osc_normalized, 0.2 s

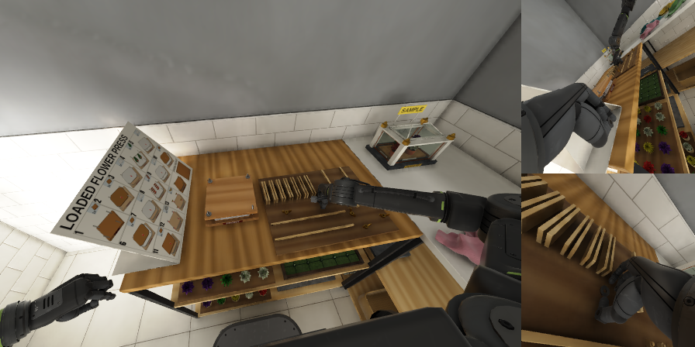R 487 -314 827, -1 -1 -100, 97 -24 0, 16, tips 14 20 90, 14 59 91, 6 36 62, -9 34 56, -18 33 50. L 266 318 907, 20 -34 -92, -46 80 -39, 0, tips 17 -37 68, 15 -40 104, 5 -37 63, -9 -34 56, -19 -33 51. Base. Head -10 46. Camera 131 -13 1397, 69 -12 -72, -17 -99 0

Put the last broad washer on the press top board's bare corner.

[0.000, 0.000, 0.000, 0.000, 0.000, 0.000, 0.74, 0.006, 0.032, 0.000, 0.010, -0.026, -0.001, 0.000, 0.000, 0.000, 0.000, 0.000, 0.000, 0.000, 0.000, 0.000, 0.000, 0.000, 0.000, 0.000, 0.000, 0.000, 0.99, 0.000, 0.000, 0.000, 0.000, 0.000, 0.000, 0.000, 0.000, 0.000, 0.000, 0.000, 0.000, 0.000, 0.000, 0.000, 0.000, 0.000, 0.000, 0.000, 0.000]
